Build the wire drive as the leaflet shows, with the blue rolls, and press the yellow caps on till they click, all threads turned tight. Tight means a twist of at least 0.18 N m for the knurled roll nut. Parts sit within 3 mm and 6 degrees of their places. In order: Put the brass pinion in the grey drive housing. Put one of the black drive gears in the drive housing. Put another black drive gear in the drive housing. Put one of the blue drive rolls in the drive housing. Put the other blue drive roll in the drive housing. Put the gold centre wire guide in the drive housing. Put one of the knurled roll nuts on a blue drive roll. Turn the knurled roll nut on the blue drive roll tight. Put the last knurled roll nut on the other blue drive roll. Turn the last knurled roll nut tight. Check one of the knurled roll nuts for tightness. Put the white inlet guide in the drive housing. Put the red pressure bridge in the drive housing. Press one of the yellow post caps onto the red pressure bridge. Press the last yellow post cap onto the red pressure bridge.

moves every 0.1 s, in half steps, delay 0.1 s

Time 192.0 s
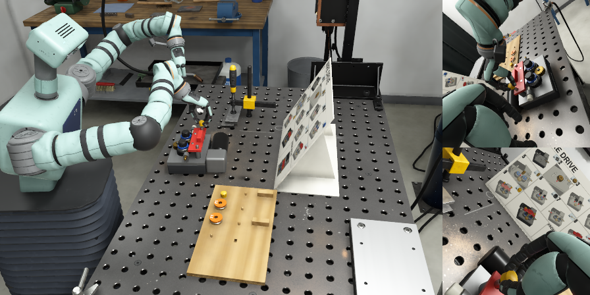C533 R472672552500600499600500490009t513528604i519549605m503550605e439638481 L453653596500600500464500593017t512482604i513439606m505464562e391630660

hold
hold
hold
R496502499504500501500
R496508499505500504500
R496508499
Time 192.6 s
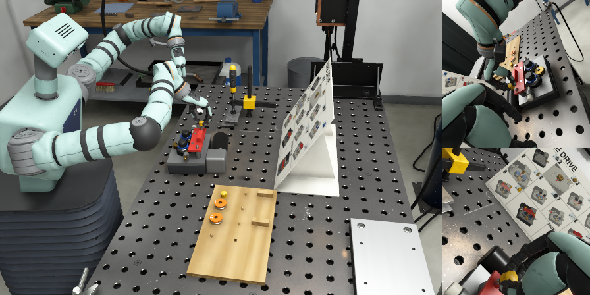C533 R472672552499600500600501490009t513528604i519549605m503550605e439638480 L453653596500600500464500593017t512482604i513439606m505464562e391630660

R498506499502500501500
R498506499
R497504497
R497502497
hold
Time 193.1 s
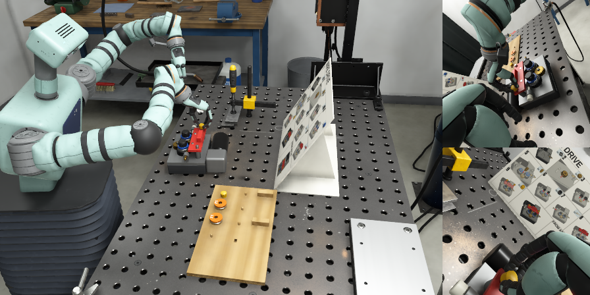C533 R472675552498600502600502490009t513528604i519549605m503550605e439640479 L453653596500600500464500593017t512482604i513439606m505464562e391630660

hold
hold
R497502497i498488495m501492496
R497508497e501518503
R499508497
R497508497
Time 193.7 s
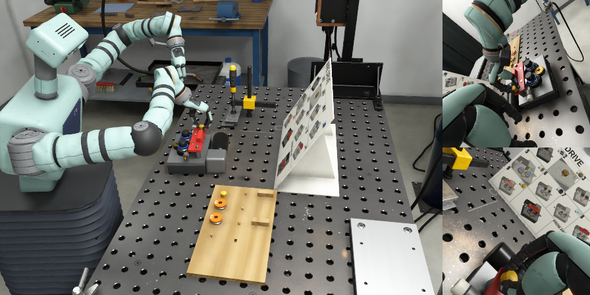C533 R472676552498600502600502490009t513528604i519549605m503549605e439642479 L453653596500600500464500593017t512482604i513439606m505464562e391630660

R496508499
hold
R497498497
R497490497
R497490497
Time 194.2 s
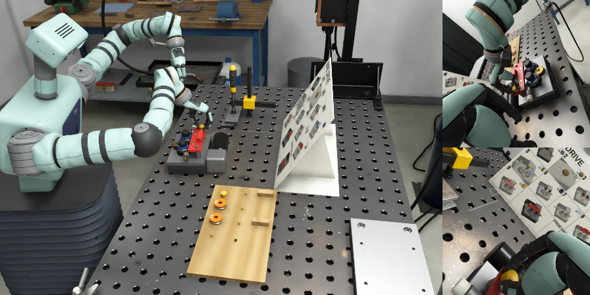C533 R472677552498600502600502490008t513528603i519549605m503549604e439642480 L453653596500600500464500593017t512482604i513439606m505464562e391630660

R497490497
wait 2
Rt500513496i498490496m501494497
Rt500504499i499497499m500498499
Rt500499500i501500500m500501500
Ri501501500m500501500
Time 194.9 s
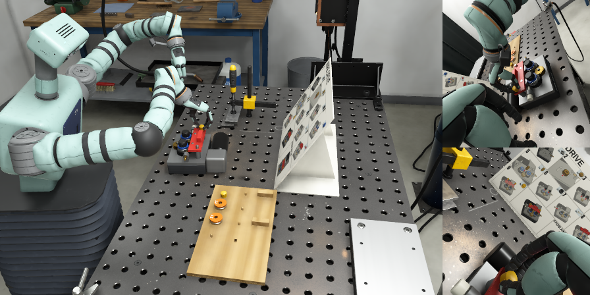C533 R472676552498600502600502490010t513527604i518550605m503550605e439642479 L453653596500600500464500593017t512482604i513439606m505464562e391630660

R497492497t500499500i500501500m500502500
Rt500498500i500502500m500502500
Rt500494500i500506500m500506500
Rt500493500i499509499m500507500
Rt500495500i499506500
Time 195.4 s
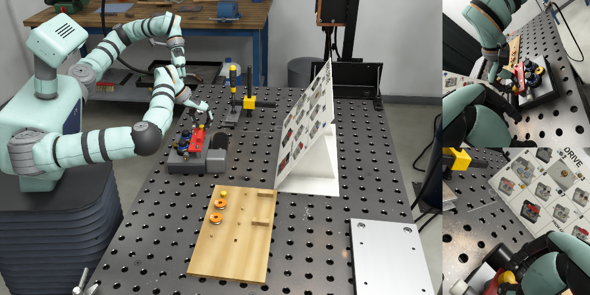C533 R472675552498600502600502490018t513524604i519554606m503554605e439641479 L453653596500600500464500593017t512482604i513439606m505464562e391630660

hold
hold
Rm501501500
R496494499t499500501
R496482499
R498470493
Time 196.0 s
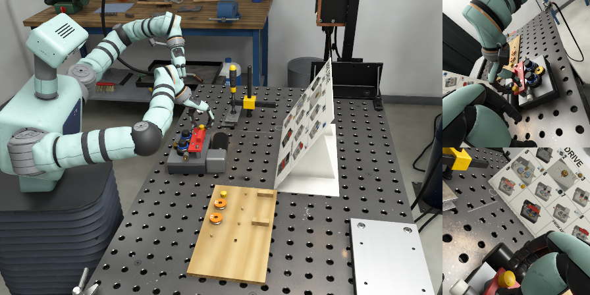C533 R472675552498600502600502490029t513519604i518560606m504560605e439641480 L453653596500600500464500593017t512482604i513439606m505464562e391630660

R506470470
R511474444500498500500
R517484421500496500500
R522494406498494499500e496524420
R524496400498494499500e490530418
